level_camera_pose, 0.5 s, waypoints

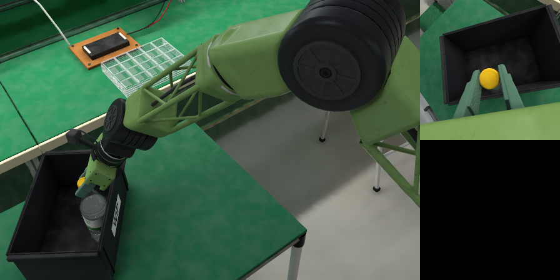R -338 757 622, -63 78 -1, -2 -1 100, 31. Base. Camera 1734, -4 70 71, 100 6 0
R415689405437578499498499600031 B500500500

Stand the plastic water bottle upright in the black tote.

R415689406437578499498500600047
